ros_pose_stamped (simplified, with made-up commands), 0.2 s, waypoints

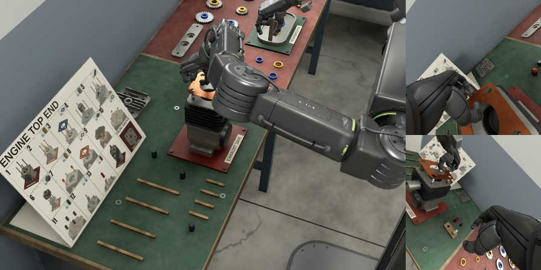R 450 -296 1072, 0 1 -100, 97 25 1, 16, tips 13 19 104, 13 60 105, 5 36 62, -8 34 55, -18 33 50. L 578 -57 1025, -7 3 -100, -100 0 7, 9, tips 14 -23 92, 15 -52 91, 5 -37 57, -8 -34 51, -18 -34 46. Base. Camera 171 929 1954, 25 -64 -73, -93 -37 1
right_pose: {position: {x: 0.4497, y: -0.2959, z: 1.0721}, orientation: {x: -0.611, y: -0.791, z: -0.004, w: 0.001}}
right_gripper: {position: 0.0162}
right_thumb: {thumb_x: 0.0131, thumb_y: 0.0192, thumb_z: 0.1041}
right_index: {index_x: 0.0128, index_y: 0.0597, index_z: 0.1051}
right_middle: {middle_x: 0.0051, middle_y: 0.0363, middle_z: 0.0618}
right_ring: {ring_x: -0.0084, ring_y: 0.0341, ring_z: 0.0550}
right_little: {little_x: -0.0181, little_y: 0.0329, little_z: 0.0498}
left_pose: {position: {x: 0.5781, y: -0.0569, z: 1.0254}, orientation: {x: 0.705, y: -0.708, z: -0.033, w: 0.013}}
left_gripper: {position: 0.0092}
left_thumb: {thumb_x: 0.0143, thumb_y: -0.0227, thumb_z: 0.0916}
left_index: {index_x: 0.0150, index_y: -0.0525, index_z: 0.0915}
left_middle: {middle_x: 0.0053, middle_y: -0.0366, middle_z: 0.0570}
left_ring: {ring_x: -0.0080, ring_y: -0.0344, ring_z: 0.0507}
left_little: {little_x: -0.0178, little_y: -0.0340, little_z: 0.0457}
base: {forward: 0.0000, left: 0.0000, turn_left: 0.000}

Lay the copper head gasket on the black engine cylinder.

right_pose: {position: {x: 0.4498, y: -0.2957, z: 1.0719}, orientation: {x: -0.611, y: -0.791, z: -0.004, w: 0.001}}
right_gripper: {position: 0.0164}
right_thumb: {thumb_x: 0.0130, thumb_y: 0.0194, thumb_z: 0.1040}
right_index: {index_x: 0.0128, index_y: 0.0599, index_z: 0.1050}
right_middle: {middle_x: 0.0048, middle_y: 0.0368, middle_z: 0.0616}
right_ring: {ring_x: -0.0084, ring_y: 0.0340, ring_z: 0.0550}
right_little: {little_x: -0.0179, little_y: 0.0330, little_z: 0.0499}
left_pose: {position: {x: 0.5779, y: -0.0571, z: 1.0135}, orientation: {x: 0.705, y: -0.708, z: -0.032, w: 0.014}}
left_gripper: {position: 0.0000}
left_thumb: {thumb_x: 0.0135, thumb_y: -0.0275, thumb_z: 0.0888}
left_index: {index_x: 0.0158, index_y: -0.0482, index_z: 0.0894}
left_middle: {middle_x: 0.0053, middle_y: -0.0366, middle_z: 0.0571}
left_ring: {ring_x: -0.0080, ring_y: -0.0345, ring_z: 0.0509}
left_little: {little_x: -0.0172, little_y: -0.0333, little_z: 0.0454}
base: {forward: 0.0005, left: 0.0000, turn_left: 0.000}
